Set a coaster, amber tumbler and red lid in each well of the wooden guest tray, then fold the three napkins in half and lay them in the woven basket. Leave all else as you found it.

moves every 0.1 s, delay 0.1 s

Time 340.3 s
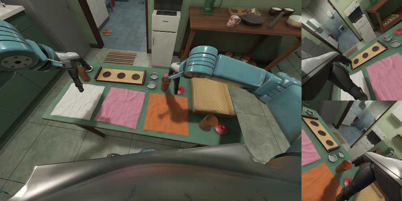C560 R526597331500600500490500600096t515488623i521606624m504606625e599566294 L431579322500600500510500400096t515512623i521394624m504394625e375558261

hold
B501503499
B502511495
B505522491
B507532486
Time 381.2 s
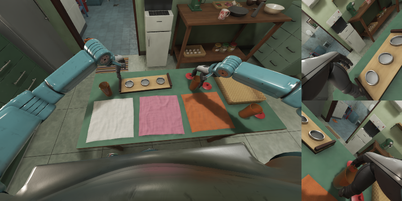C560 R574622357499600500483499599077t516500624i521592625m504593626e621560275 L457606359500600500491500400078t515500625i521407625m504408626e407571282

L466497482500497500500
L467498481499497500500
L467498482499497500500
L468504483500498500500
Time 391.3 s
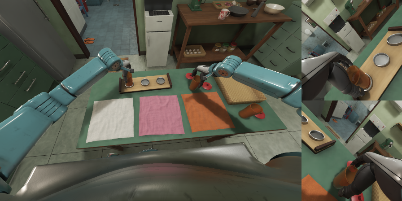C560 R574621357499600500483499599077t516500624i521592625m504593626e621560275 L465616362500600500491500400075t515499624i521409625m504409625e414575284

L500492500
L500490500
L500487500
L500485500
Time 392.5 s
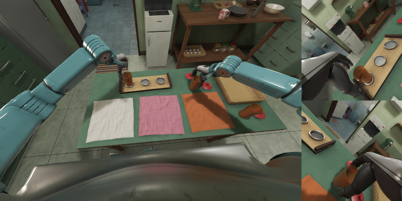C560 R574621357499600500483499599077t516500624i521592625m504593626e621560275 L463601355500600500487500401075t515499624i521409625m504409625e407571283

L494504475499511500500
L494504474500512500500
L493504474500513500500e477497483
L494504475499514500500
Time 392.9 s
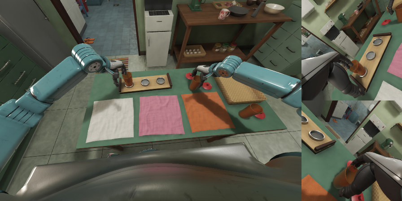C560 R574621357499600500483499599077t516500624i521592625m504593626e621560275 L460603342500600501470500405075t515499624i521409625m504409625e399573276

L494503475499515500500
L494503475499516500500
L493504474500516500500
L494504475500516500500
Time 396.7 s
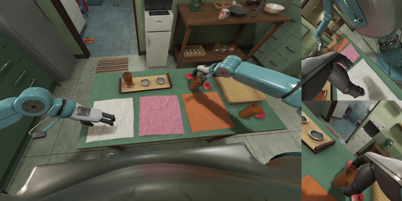C560 R574621357499600500483499599063t515507624i521585625m504585626e621560275 L445611284500600500400500491075t515499624i521409625m504409625e368555237

Rt500504500i500495500m500495500
Rt500504500i500495500m500494500
Rt500504500i500495500m500494500
Rt500502500i500499500m500499499
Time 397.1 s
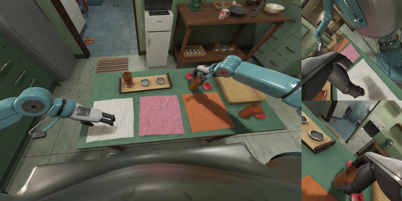C560 R574621357499600500483499599054t515511624i521579625m504580626e621560275 L445611284500600500400500491075t515499624i521409625m504408625e368555237

Rt500507500i500497500m500499499
Rt500511499i500495499m500498499
Rm500497499
Rt501511499i499493499m500495499
Rm500494499
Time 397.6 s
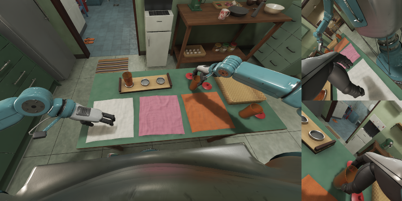C560 R574621357499600500483500599052t515513624i522578625m504580625e621560275 L445611284500600500400500491075t515499624i521409625m504408625e368555237

hold
Ri500493499
hold
R500499500
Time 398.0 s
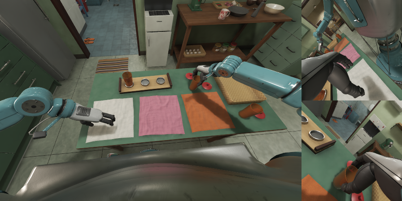C560 R574621357499600500483500599051t516513624i521578625m504579625e621560275 L445611284500600500400500491075t515499624i521409625m504408625e368555237

R500497500
R500493500
R500488500
R500484500
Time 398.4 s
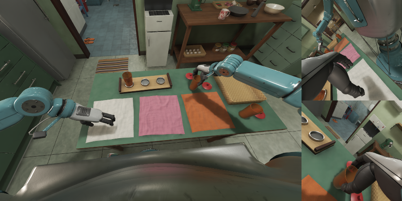C560 R574620357499600500483500599051t516513624i521578625m504579625e621559275 L445611284500600500400500491075t515499624i521409625m504408625e368555237

R500479500t499511499
R497475501
R491473501500499500500
R481476502500498500500
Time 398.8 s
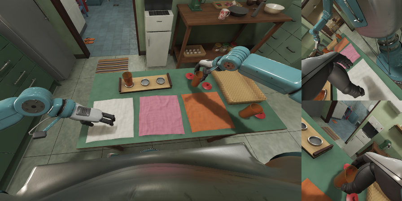C560 R573612357499600501483499599051t515513624i521578625m504579625e622557275 L445611284500600500400500491075t515499624i521409625m504409625e368555237

R471484503500497500500
R463492503500496500500
R461497504500495500500
R460500504500495500500
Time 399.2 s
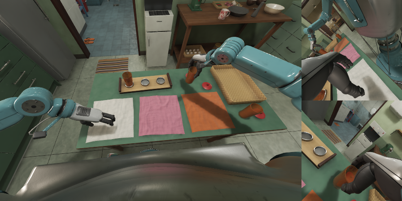C560 R560605358499600501478499598051t515513624i521578625m504579625e618558280 L445611284500600500400500491075t515499624i521409625m504409625e368555237

R460500504500495500500e478505521
R460500503500495500500
R461499504500495500500
R461500504500495500500
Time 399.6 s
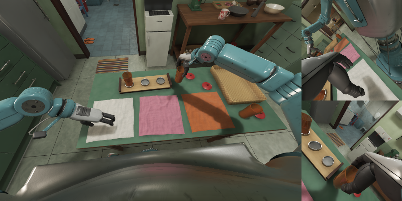C560 R543605360499600500471500596051t515513624i521578625m504579625e609560289 L445611284500600500400500491075t515499624i521409625m504408625e368555237

R460500504500494500500
R460500503500494500500
R461499504500495500500
R461499504500495500500
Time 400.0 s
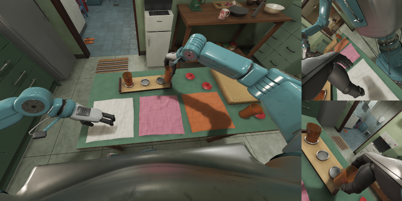C560 R526605361500600500463500593051t515513624i521578625m504579625e597563297 L445611284500600500400500491075t515499624i521409625m504409625e368555237

R460499503501495500500
R461499503501496500500e470498513
R462500503500496500500
R465499504500496500500
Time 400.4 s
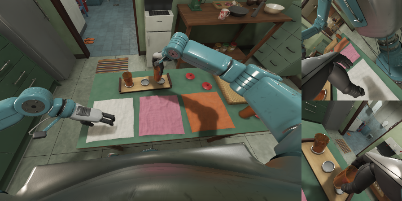C560 R511605363500600500458500591051t515513624i521578625m504579625e584564303 L445611284500600500400500491075t515499624i521409625m504408625e368555237

R468500503500497500500
R471501503
R474503502
R480506502
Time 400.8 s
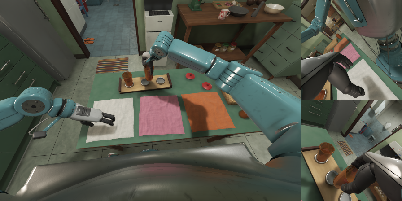C560 R496605365500600500454500589051t515513624i521578625m504579625e571563306 L445611284500600500400500491075t515499624i521409625m504409625e368555237

R486509501
R491511501500499500500
R495511500
R499509500
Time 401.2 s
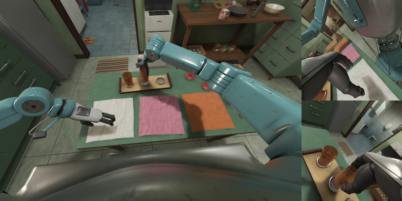C560 R490609365500600500454500589051t515513624i521578625m504579625e565564306 L445611284500600500400500491075t515499624i521409625m504408625e368555237

R500506500
R500504500
hold
hold
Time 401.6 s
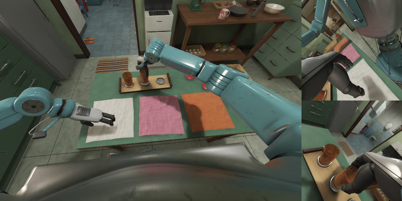C560 R490612365500600500453500589051t515513624i521578625m504579625e564566306 L445611284500600500400500491075t515499624i521409625m504408625e368555237

hold
R501500500
R500503500
R500505500
R500505500
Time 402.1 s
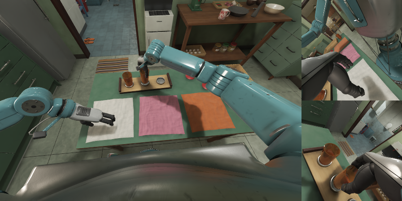C560 R490613365500600500454500589051t515513624i521578625m504579625e564566306 L445611284500600500400500491075t515499624i521409625m504408625e368555237

R500505500
R500505499
R500505499
R500505500
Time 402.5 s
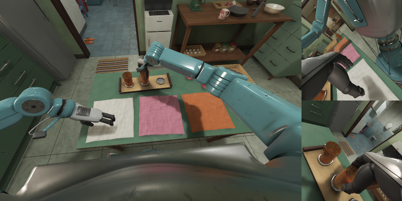C560 R490615365500600500454500589051t515513624i521578625m504579625e564567305 L445611284500600500400500491075t515499624i521409625m504409625e368555237

R500505500
R500504500
R500503500
R500502500
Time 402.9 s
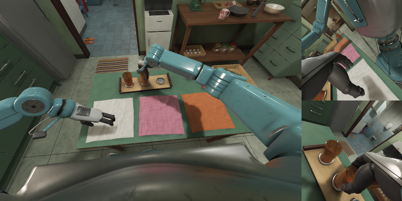C560 R490617365500600500454500589051t515513624i521578625m504579625e564568305 L445611284500600500400500491075t515499624i521409625m504408625e368555237

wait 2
R500501500t500506500i500497500m500498500
Rt501500500i500500501m500499500
Rt500499500i500501500m500501500
Rt500498500i500502500m500502500
Rt500498500m500503500
Rt500497500i500503500m500503500
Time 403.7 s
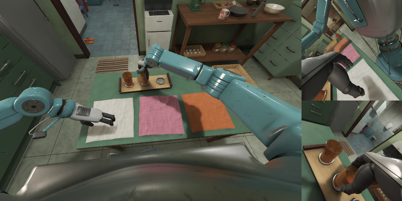C560 R490618365500600500454500589054t515511625i521579625m504581625e564568305 L445611284500600500400500491075t515499624i521409625m504409625e368555237

Rt500493500i500509500m500508500
Rt500491500i500512500m500511500
hold
hold
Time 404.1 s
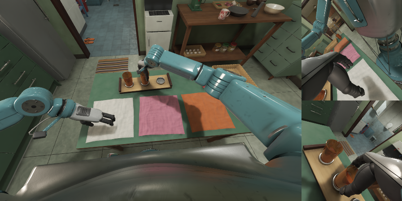C560 R490618365500600500454500589072t515503625i522590626m504590626e564568305 L445611284500600500400500491075t515499624i521409625m504409625e368555237

hold
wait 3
R500498500
R500494500
R500489500
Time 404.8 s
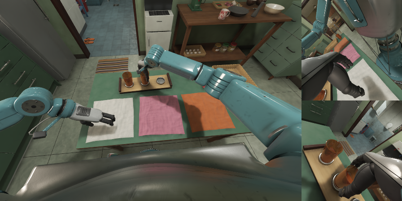C560 R490618365500600500454500589077t515500625i522592625m504593625e564568305 L445611284500600500400500491075t515499624i521409625m504409625e368555237

R500484500e503491504
R500479500e504488505
R502474499e505487505
R509471496
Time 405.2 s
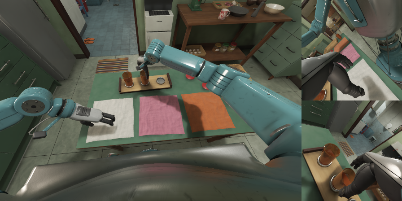C560 R490611365500600500453500589077t515500625i522592625m504593625e565565306 L445611284500600500400500491075t515499624i521409625m504409625e368555237

R518472493500501500500
R531482488500503500500
R541492484500505500500
R546498482500506500500
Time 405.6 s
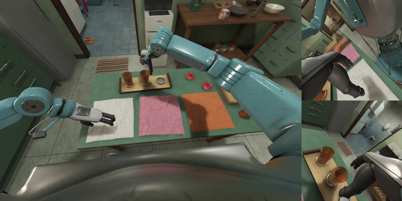C560 R498600362500600500455500589077t515500625i522592625m504593625e573562306 L445611284500600500400500491075t515499624i521409625m504409625e368555237

R547500482499507500500
R546501482499508500500e542499482
R546501482499509500500e540497481
R547501481499509500500e539497478
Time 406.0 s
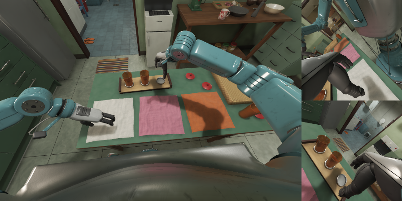C560 R517600354500600501465499594077t515500625i522592625m504593625e592563300 L445611284500600500400500491075t515499624i521409625m504409625e368555237

R547500482500510499500e537496476
R546500482500510499500e535493475
R546500482499510500500
R546501482499511500500
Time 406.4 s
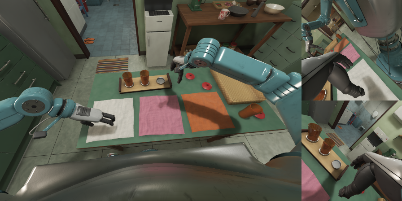C560 R535600347500600501477499597077t515500625i522592625m504593625e608561289 L445611284500600500400500491075t515499624i521409625m504408625e368555237

R546500482500511500500
R546500482500511500500
R546500482500511500500
R546501482499512499500
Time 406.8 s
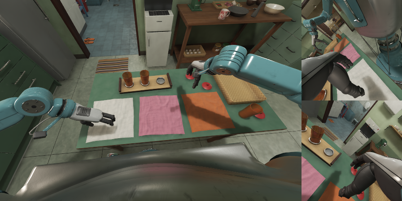C560 R557600338499600501494499600077t515500625i522592625m504593625e622556275 L445611284500600500400500491075t515499624i521409625m504409625e368555237

R546500482499512499500
R546500482500511500500
R546500482500511500500
R547500482500511500500
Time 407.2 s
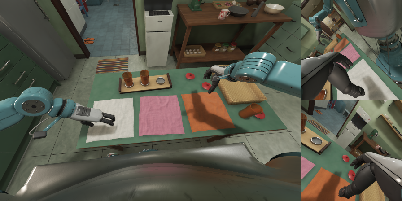C560 R577600331500600501511499599077t515500625i522592625m504593625e632546260 L445611284500600500400500491075t515499624i521409625m504409625e368555237

R546500482500510500500
R546500481499510500500
R546500481499509500500e502469466
R547500482500509500500
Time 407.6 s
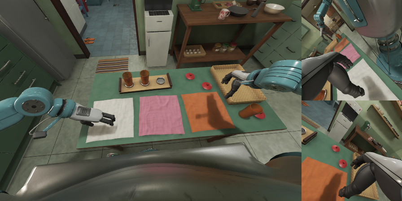C560 R596600323500600500527500596077t515500625i522592625m504593625e635531244 L445611284500600500400500491075t515499624i521409625m504409625e368555237

R547500482500508500500
R546500482500508499500
R545500482500507499500
R543500483500505500500
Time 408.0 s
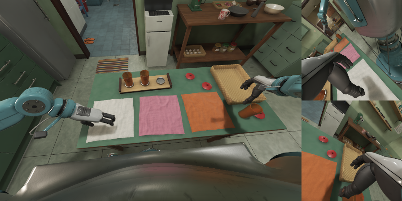C560 R616600315500600501538500592077t515500625i522592625m504593625e634520232 L445612284500600500400500491075t515499624i521409625m504409625e368555237

R539501485500503500500
R533506487500502500500
R527512490
R518517493
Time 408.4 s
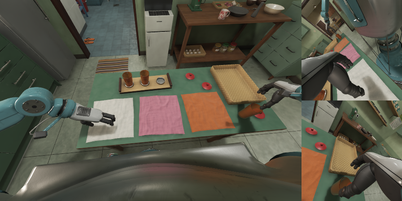C560 R633601308500600501543499590077t515500625i522592625m504593625e632513225 L445612284500600500400500491075t515499624i521409625m504409625e368555237

R509519496
R503518499
R501515500
R500511500
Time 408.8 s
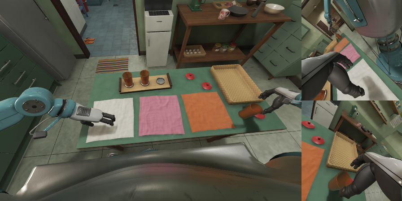C560 R638609306500600501543500590077t515500625i522592625m504593625e633516226 L445612284500600500400500491075t515499624i521409625m504408625e368555237

R500507500
hold
R500501500
hold
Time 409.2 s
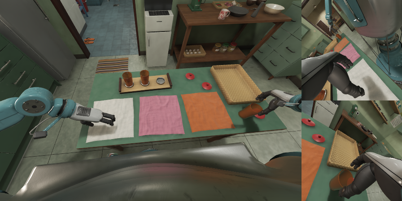C560 R638612306500600501543500590077t515500625i522592625m504593625e633518227 L445612284500600500400500491075t515499624i521409625m504408625e368555237

hold
R500507500
R500515500
R500519501
R501517501499500500500
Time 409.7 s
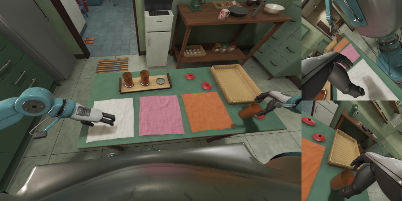C560 R638615306500600501543500590077t515500625i522592625m504593625e634520228 L445612284500600500400500491075t515499624i521409625m504409625e368555237

R501514500
R500510500
R500505500
hold
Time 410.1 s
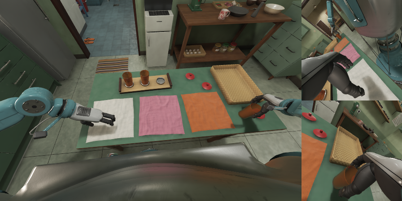C560 R638621306500600500543500590077t515500625i522592625m504593625e635524231 L445612284500600500400500491075t515499624i521409625m504408625e368555237

hold
Rt500502500i500497500m500497500
Rt500504500i500495500m500495500
Rt500504500
Rt500504500i500495500m500495500
Rt500504500i500495500m500495500
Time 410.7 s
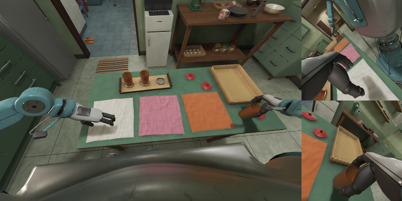C560 R638622306500600500543500590070t515503625i521588625m504589625e635524231 L445612284500600500400500491075t515499624i521409625m504409625e368555237

Rt500504500i500495500m500495500
Rt500504500i500495500m500495500
Rt500504500i500495500m500495500
Rt500504500i500495500m500495500
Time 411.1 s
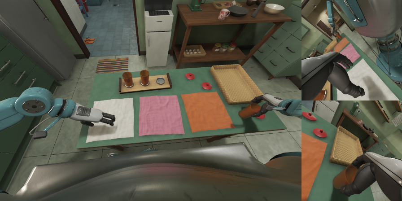C560 R638621306500600500543500590060t515508625i521582625m504583625e635524231 L445612284500600500400500491075t515499624i521409625m504408625e368555237

Rt500504500i500495500m500495500
Rt500504500i500499500m500495500
Rt500501500i500499500m500499500
Rt500506500i499497500
Rt500510499i499494499m500498499
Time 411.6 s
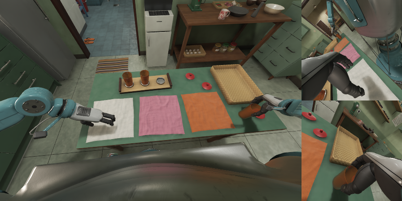C560 R638621306500600500543500590053t515511625i521579626m504579626e635524231 L445612284500600500400500491075t515499624i521409625m504408625e368555237

Rt500511499i499493499m500497499
Rt501512499i500492499m501495499
Ri500492499
hold
Rm500495499
hold
R500498500
R500495500
R500491500
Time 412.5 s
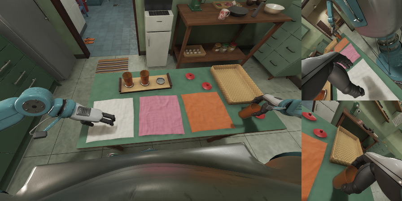C560 R638621306500600500543500590051t515512624i521578625m504578625e635524231 L445612284500600500400500491075t515499624i521409625m504408625e368555237

R500488500
R500485499
R499481500
R498477501
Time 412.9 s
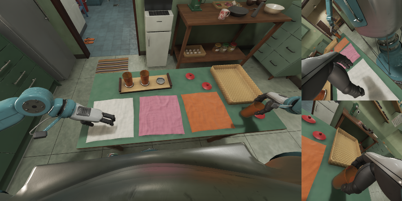C560 R638616306500600500543500590051t515512624i521578625m504578625e634521229 L445612284500600500400500491075t515499624i521409625m504409625e368555237

R496475502500499500500
R488476506500498500500
R479481511500498500500e499498500
R470489516500496500500e503509505
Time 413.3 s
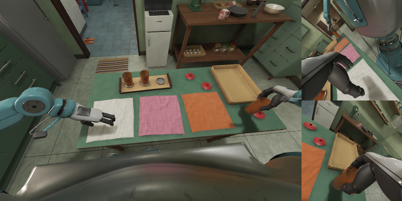C560 R635606308500600500542500591050t516512624i521576625m504578625e633515227 L445612284500600500400500491075t515499624i521409625m504408625e368555237

R464495519500495500500e505514512
R461499520500494500500
R460500521500493500500
R460500521500492500500t499511499i500495500
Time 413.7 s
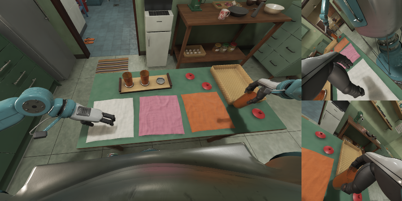C560 R619604316500600500535500594050t516512624i521576625m504578625e634521232 L445612284500600500400500491075t515499624i521409625m504408625e368555237

R460500521501491500500
R460499521501491500500
R460499521500491500500
R460500520500490501500
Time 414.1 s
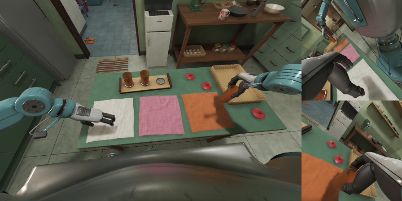C560 R602604325500600500523500597050t515512624i522576626m504579625e636530242 L445612284500600500400500491075t515499624i521409625m504408625e368555237

R460500520500490501500
R460499520500490500500
R460499521500490500500
R460500521501490500500
